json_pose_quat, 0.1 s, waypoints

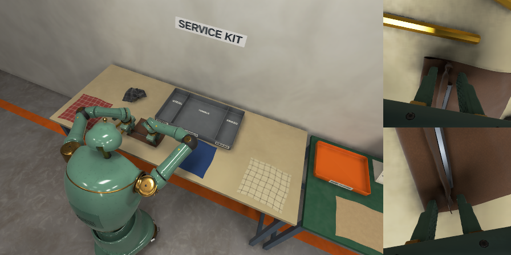R 495 -74 30, 13 0 -99, 99 -2 13, 30. L 501 124 30, 14 0 -99, 99 -3 14, 30. Base. Camera -242 -561 1287, 59 19 -78, 38 -92 7
{"right": {"position": [0.495, -0.074, 0.030], "rotation": [0.048, 0.713, 0.698, 0.046], "gripper": 0.030}, "left": {"position": [0.501, 0.124, 0.030], "rotation": [0.049, 0.715, 0.695, 0.053], "gripper": 0.030}, "base": [0.000, 0.000, 0.000]}

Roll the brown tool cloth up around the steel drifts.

{"right": {"position": [0.516, -0.074, 0.028], "rotation": [0.046, 0.713, 0.699, 0.044]}, "left": {"position": [0.522, 0.125, 0.028], "rotation": [0.046, 0.713, 0.698, 0.052]}, "base": [0.000, 0.000, -0.001]}
